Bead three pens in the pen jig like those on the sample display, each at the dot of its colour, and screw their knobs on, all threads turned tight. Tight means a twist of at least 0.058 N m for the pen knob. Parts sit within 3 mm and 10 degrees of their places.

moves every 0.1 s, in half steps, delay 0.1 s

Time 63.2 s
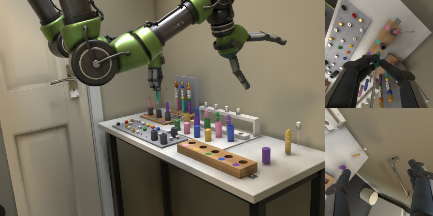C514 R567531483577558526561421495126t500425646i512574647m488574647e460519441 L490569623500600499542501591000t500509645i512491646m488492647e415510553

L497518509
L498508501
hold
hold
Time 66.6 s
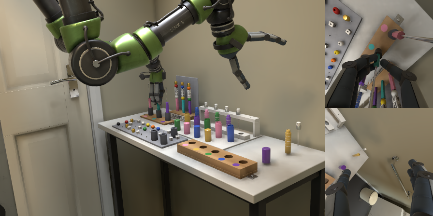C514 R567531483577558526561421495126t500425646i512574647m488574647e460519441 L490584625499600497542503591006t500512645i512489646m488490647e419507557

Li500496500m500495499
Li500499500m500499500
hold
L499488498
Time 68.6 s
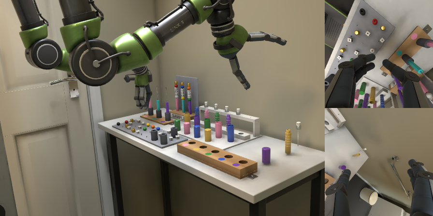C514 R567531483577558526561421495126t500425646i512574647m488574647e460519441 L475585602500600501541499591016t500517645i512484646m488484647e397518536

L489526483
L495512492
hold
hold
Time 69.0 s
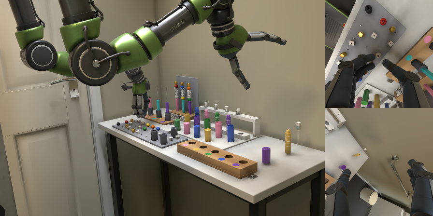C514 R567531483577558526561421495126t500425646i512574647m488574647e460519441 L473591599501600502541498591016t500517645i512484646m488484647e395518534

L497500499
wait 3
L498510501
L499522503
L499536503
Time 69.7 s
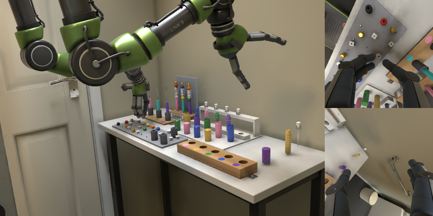C514 R567531483577558526561421495126t500425646i512574647m488574647e460519441 L473592599501600502541498591016t500517645i512484646m488484647e395518535

L499540503
L498538501
L497528499
L497516499
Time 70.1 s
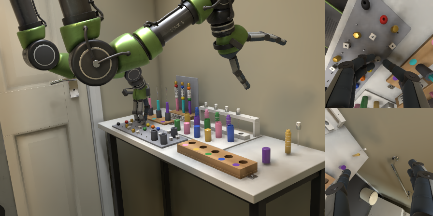C514 R567531483577558526561421495126t500425646i512574647m488574647e460519441 L473598599500600501541499591016t500517645i512484646m488484647e397518536

hold
hold
hold
hold
Lt500495500i500504500m500506500
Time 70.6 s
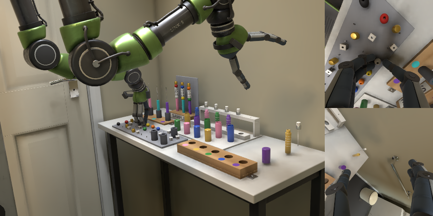C514 R567531483577558526561421495126t500425646i512574647m488574647e460518441 L473599599501600501541498591016t500517645i512484646m488484647e397518536

hold
Lt500495500i500504500
Lt500495500i500504500m500506499
Lt500495500i500504500m500506499
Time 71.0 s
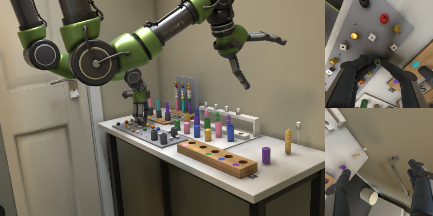C514 R567531483577558526561421495126t500425646i512574647m488574647e460518441 L473599599501600501541498591007t500512646i512488646m488488647e397518536

Lt500501500i500504500m500502499
Lt500498499i500501500m500502499
Lt500495498i500502499m500504498
L497502499t500494498i500501499
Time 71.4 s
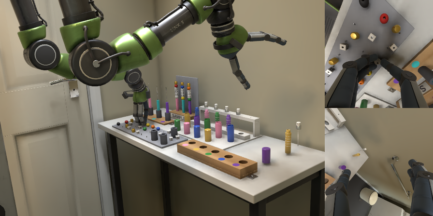C514 R567531483577558526561421495126t500425646i512574647m488574647e460519441 L473599599501600502541498591005t500511646i512489647m488489647e397518536

L497504499
Lt500496498i500502499
hold
L499502498
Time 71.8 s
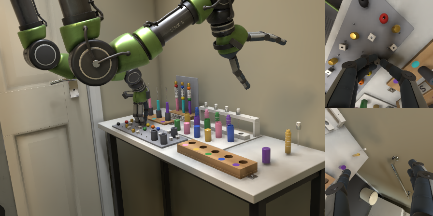C514 R567531483577558526561421495126t500425646i512574647m488574647e460518441 L473600599501600502541498591004t500511645i512489646m488489646e397518536

L499500498
L499496498
L497494499
hold
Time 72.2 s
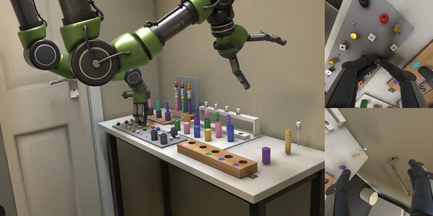C514 R567531483577558526561421495126t500425646i512574647m488574647e460519441 L473599599501600502541498591004t500511645i512489646m488489646e397518536

L497494499
hold
hold
hold
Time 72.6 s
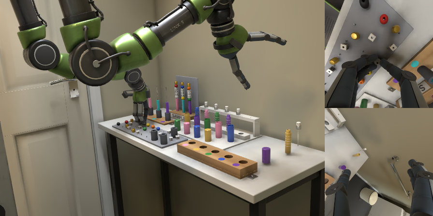C514 R567531483577558526561421495126t500425646i512574647m488574647e460519441 L473599599501600502541498591004t500511645i512489646m488489646e397518536

L499482498
L499460503
L502432513
L504412531
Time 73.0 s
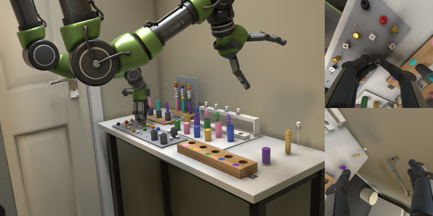C514 R567531483577558526561421495126t500425646i512574647m488574647e460519441 L473594600501600502541498591004t500511645i512489646m488489646e396518535

L508402552502502499500
L510398570
L511400582504500499500
L512400588
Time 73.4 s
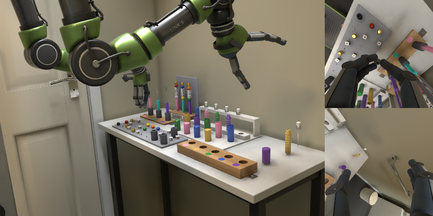C514 R567531483577558526561421495126t500425646i512574647m488574647e460519441 L475578610501600503541497591004t500511645i512489646m488489646e399517539

L510404589504500499500
L513408592504500499500
L512422595504500499500
L512436595504500499500
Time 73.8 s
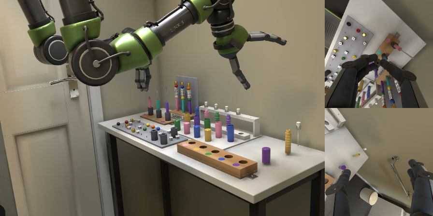C514 R567531483577558526561421495126t500425646i512574647m488574647e460519441 L477563625501600505541495591004t500511645i512489646m488489646e405514547

L511458582
L507474562
L505488537
L502494521
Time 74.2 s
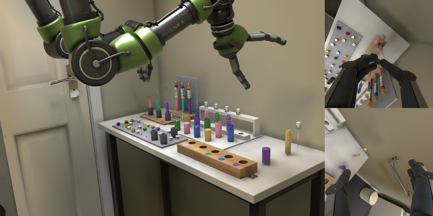C514 R567531483577558526561421495126t500425646i512574647m488574647e460519441 L479558637501600506541494591004t500511645i512489646m488489646e410511555

hold
hold
L499498498
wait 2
L499506503502500499500
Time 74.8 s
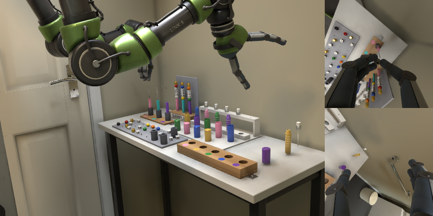C514 R567531483577558526561421495126t500425646i512574647m488574647e460519441 L479558638502600506541494591004t500511645i512489646m488489646e411510556

L503514508504500499500
L501520509t500496499i500503499
L503522508505500497500
L499528503503500498500
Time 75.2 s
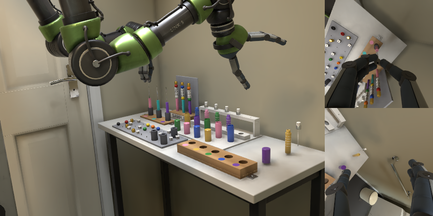C514 R567531483577558526561421495126t500425646i512574647m488574647e460519441 L479561639502600508541492591004t500511645i512489646m488489646e411510556

L498536501503500498500
L497546499
L499554498502500499500
L499560498
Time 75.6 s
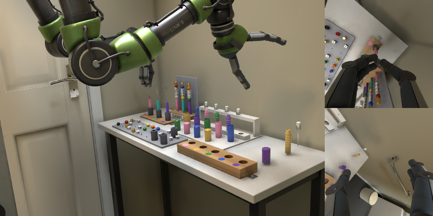C514 R567531483577558526561421495126t500425646i512574647m488574647e460519441 L479566639503600509541490591004t500511646i512489646m488489646e411511556

L499560498
L499552498
L497538499
L499524498
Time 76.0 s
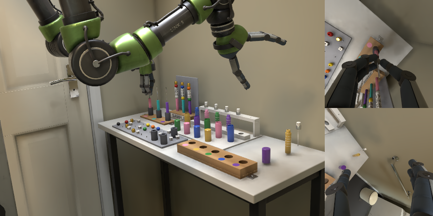C514 R567531483577558526561421495126t500425646i512574647m488574647e460519441 L479576639503600509541490591004t500511646i512489646m488489646e411510556

L497514499
hold
hold
hold
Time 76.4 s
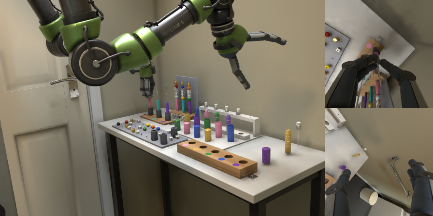C514 R567531483577558526561421495126t500425646i512574647m488574647e460519441 L479579640503599510541490591004t500511646i512489646m488489646e411510556

L499498498t500497499m500502500
Lt500499500i500501500m500501500
Lt500501500i500499500m500499500
Lt500502500i500498500m500498500
Lt500503500i500496500m500497500
